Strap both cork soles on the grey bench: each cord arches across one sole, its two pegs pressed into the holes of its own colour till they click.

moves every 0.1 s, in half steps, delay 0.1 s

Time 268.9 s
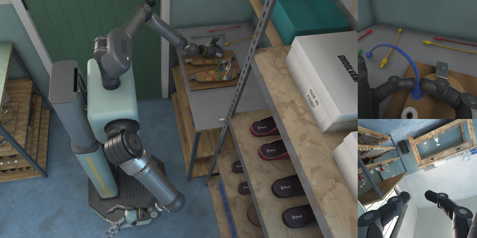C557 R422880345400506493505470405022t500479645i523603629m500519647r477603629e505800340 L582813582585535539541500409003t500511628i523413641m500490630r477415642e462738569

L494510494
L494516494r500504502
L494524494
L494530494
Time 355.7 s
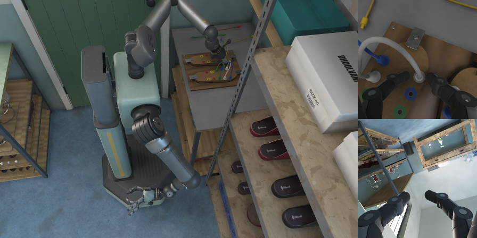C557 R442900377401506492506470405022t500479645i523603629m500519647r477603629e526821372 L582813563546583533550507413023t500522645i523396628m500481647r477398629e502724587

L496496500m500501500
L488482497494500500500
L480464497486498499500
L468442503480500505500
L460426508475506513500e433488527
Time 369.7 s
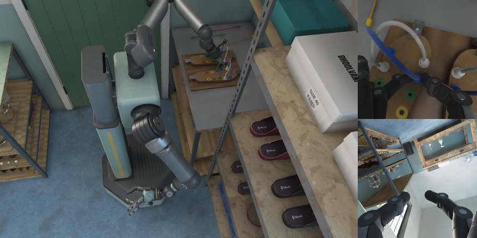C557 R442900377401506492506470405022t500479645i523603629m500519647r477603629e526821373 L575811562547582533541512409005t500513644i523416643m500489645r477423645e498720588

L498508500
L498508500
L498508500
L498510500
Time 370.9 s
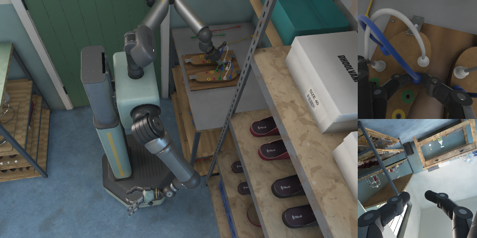C557 R442901377401507492506470405022t500479645i523603629m500519647r477603629e526821373 L576814562548581533541513410005t500511643i523415643m500489645r477422645e499723588

Le506514502
L498522502
hold
L498520502
L498510502
L498500502t500465475i500495497m500552453
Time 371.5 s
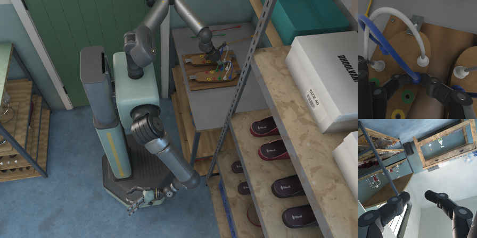C557 R442901377401506492506470405022t500479645i523603629m500519647r477603629e526821373 L576814562548581533541513410005t500511643i523415642m500489645r477422645e500724588

L498500502t500473483i500492495m500543468r500495498
Lt500491496i500487491m500519491r500485491
L498500500t500505501i500491493m500498500r500483490
L498500500t500507502i500489491m500494501r500481487
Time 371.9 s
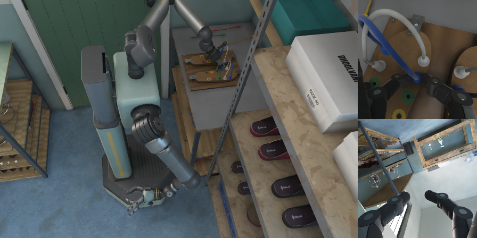C557 R442900377401506492506470405022t500479645i523603629m500519647r477603629e526821373 L575814562547582532541512409008t500513643i523406636m500488646r477411639e499723588

Lt500507502i500491492m500494501r500486490
L498498500t500506502i500491492m500495501
L496486500t500502501m500498501
L494476500i500496496
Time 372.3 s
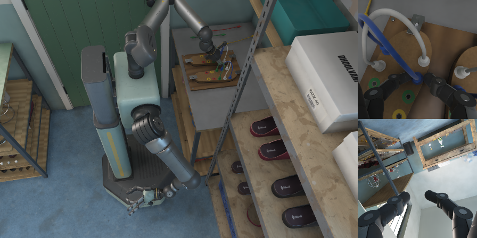C557 R442900377401506492506470405022t500479645i523603629m500519647r477603629e526821373 L575813562547582532541512409019t500519645i523401632m500482647r477398630e498723589

L494480498t500499500i500496496m500501500
hold
hold
Lt500498500i500496497m500503500
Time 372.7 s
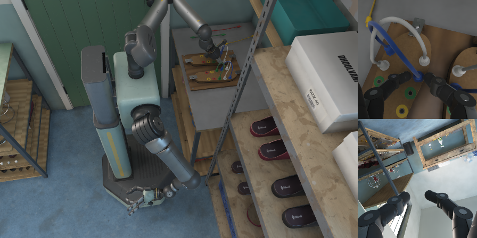C557 R442900377401506492506470405022t500479645i523603629m500519647r477603629e526821373 L575811562547582532541512409018t500519645i523401632m500483647r477398630e497722589

Lt500495500m500506500
L498498500t500495500
Lt500495500m500506500
Lt500499500m500506500
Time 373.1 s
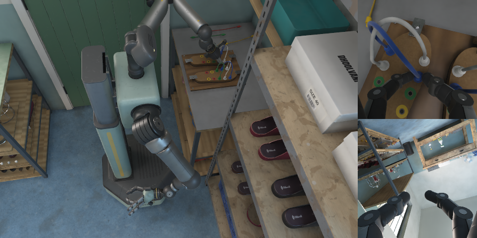C557 R442900377401506492506470405022t500479645i523603629m500519647r477603629e526821373 L575811562547582532541512409009t500515645i523398629m500488647r477398630e497722589

Lt500498499m500502499
Lt500483492i500503502m500525486r500501501
Lt500468481i500505505m500543467r500504503
Lt500460470i500506505m500552449r500507506
Lt500463474i500506505m500548455r500507506
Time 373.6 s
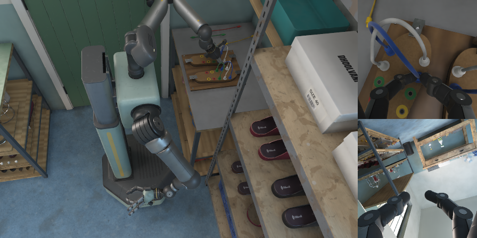C557 R442900377401506492506470405022t500479645i523603629m500519647r477603629e526821373 L575811562547582532541512409002t500512644i523401633m500493645r477402633e497722589

Lt500467478i500506505m500545462r500506505
Lt500470481i500506505m500541467r500505504
Lt500473485i500507505m500538473r500503502
Lt500477488i500502501m500534478r500501500
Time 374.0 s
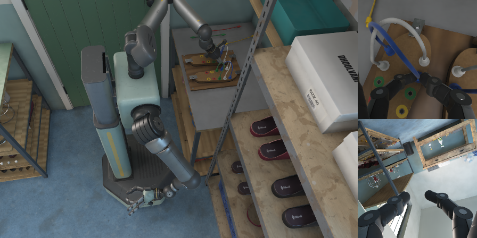C557 R442900377401506492506470405022t500479645i523603629m500519647r477603629e526821373 L575811562547582532541512409002t500512644i523408638m500492645r477408638e497722589

L498504502t500480490i500499499m500529483r500499499
L496508502t500484492i500498499m500524487r500496497
L496514502t500488495i500501500m500518491r500494496
L496520502t500492497i500500499m500512495r500493495
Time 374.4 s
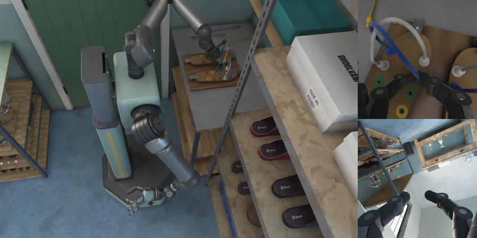C557 R442901377401507492506470405022t500479645i523603629m500519647r477603629e526821373 L575811562548582532541512409003t500512644i523408638m500492645r477410639e497723589

L496524502t500496499i500497498m500506498r500494495
L496526502i500496497r500495496
Li500496497r500496497
hold
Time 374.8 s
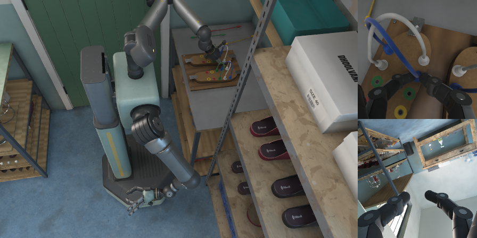C557 R442901377401506492506470405022t500479645i523603629m500519647r477603629e526821373 L574814562547582532541512409006t500513644i523406636m500489646r477405636e498724589

Lt500495498i500498498m500511496r500496496
Lt500494498i500499499m500512496
L502506504t500493497m500513495r500499499
L502510504t500492497i500500501m500514494
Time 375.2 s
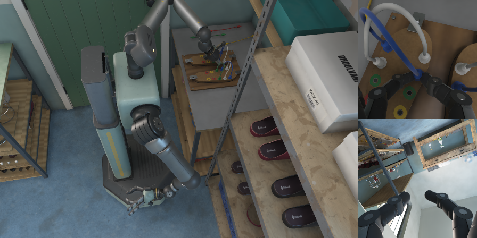C557 R442901377401506492506470405022t500479645i523603629m500519647r477603629e526821373 L574814562547582532541512409006t500513644i523404634m500489646r477405635e498724589

L502512504i500501501m500515494
Lt500491496m500517493
Lt500493497m500513495r500498498
L502506504t500498499i500499499m500505498r500499500
L502502504t500501500i500498499m500499500
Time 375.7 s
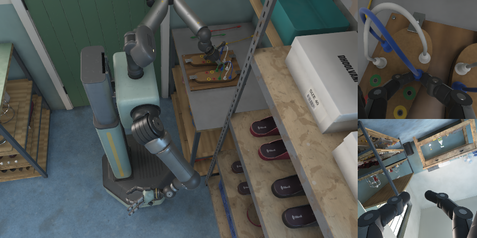C557 R442901377401506492506470405022t500479645i523603629m500519647r477603629e526821373 L574814562547582532541512409006t500513644i523405636m500489646r477405636e498724589

Lr500499499
L500498504
L492486506494504506500t500501500m500499500
L484468507486508509500t500502500m500497500
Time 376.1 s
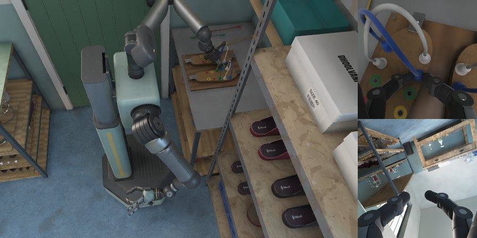C557 R442900377401506492506470405022t500479645i523603629m500519647r477603629e526821373 L574814562546584530539511409010t500515644i523403634m500488646r477405635e496724590

L476442511479510513500t500504500m500496500
L471420513477510517500
L475410517477508521500i500497498m500497500r500497498e452480510
L483414519481504521500i500496496r500495496e474472497
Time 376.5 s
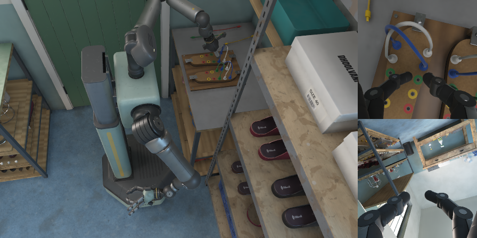C557 R442900378401506492506470405022t500479645i523603629m500519647r477603629e526821373 L569801564538591515533502406016t500518644i523403635m500484646r477405635e485724595

L489426520485500517500r500495496e488474491
L491440518489498514500i500496496m500499501r500496497e495470488
L493456514494500510500i500493494r500497497e499470486
L496468508496500506500e501474488
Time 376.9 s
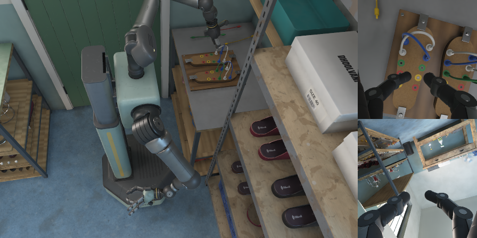C557 R442900377401506492506470405022t500479645i523603629m500519647r477603629e526821373 L567786569527596505532496405019t500519644i523403634m500482647r477400631e481717593

L496484504r500497497
Li500498498
hold
hold
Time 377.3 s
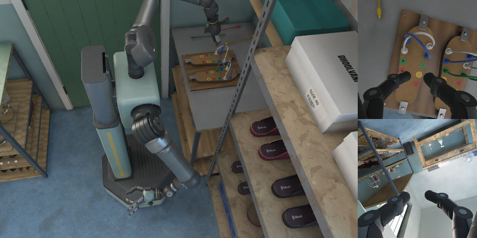C557 R442900377401506492506470405022t500479645i523603629m500519647r477603629e525821373 L566784569526597504533496406019t500519644i523398629m500482647r477400632e480715593

L498498500
R498504500e502506500 Lr500496496e504502496
R498512500e502514500 Le502504494
R500520500e500522500 Le502510492
R500526498e500528500 L498496498e504514492
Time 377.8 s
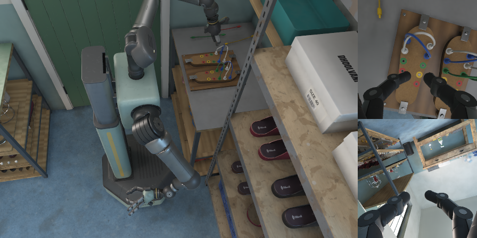C557 R442903378401506492506470405022t500479645i523603629m500519647r477603629e526824373 L566784569525597504533496406019t500519644i523398629m500482647r477400631e480716592

R498532498e500532500 Le503518488
R498536500e502536500 Le503520488
R500538500e502538500 Le503520488
R500536500e500538500 Le503518486
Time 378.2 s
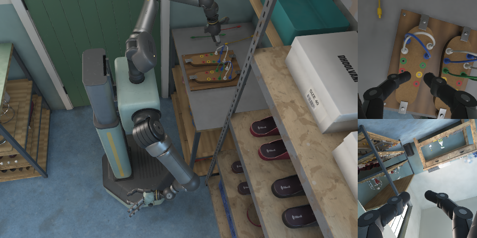C557 R442910377401506492506470405022t500479645i523603629m500519647r477603629e526829373 L566784569525597505533496406019t500519644i523398629m500482647r477400631e480720591

R500534500e500534500 Le503514486
R498528500e500528500 L498498498e501510486
R500524500e500524500 L498500498e501506488
R500516500e500516500 Le502504492
